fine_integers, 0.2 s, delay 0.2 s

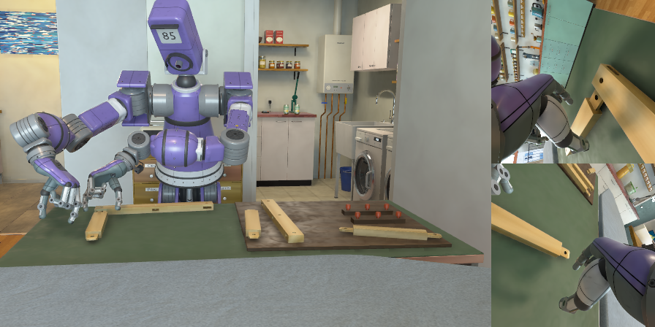R 672 -285 925, 25 -16 -96, 24 97 -10, 38, tips 15 11 124, 15 84 126, 6 43 74, -10 40 66. L 504 -219 902, 65 8 -75, -14 99 -1, 47, tips 15 -4 125, 15 -89 126, 6 -44 73, -10 -40 65. Base. Camera 1775 82 1243, -98 8 -17, 8 100 1
67224,-28454,92517,3231,28484,-1904,3773,1460,1070,12438,1499,8378,12559,633,4308,7442,-987,4007,6596,50389,-21877,90249,-1707,24180,452,4737,1484,-377,12456,1548,-8866,12572,638,-4361,7296,-1031,-4046,6464,0,0,0

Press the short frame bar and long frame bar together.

66224,-24247,90016,3240,28496,-1910,3780,1463,1060,12437,1496,8360,12558,634,4309,7453,-989,4006,6606,40819,-20743,90875,-2259,26702,510,4697,1469,-426,12460,1553,-8897,12570,638,-4392,7400,-1030,-4043,6530,-4,-13,0
